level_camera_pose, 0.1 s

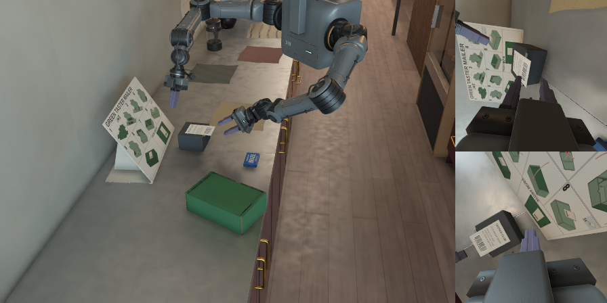R -275 903 1756, -22 91 -35, -85 0 53, 0. L -55 968 1656, -84 50 20, 49 86 -12, 40. Base. Camera 1063, -2 55 84, 100 4 0
R431726689478591465415500553000 L486742664416550520549586488040 B500500500

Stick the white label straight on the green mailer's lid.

L485742664
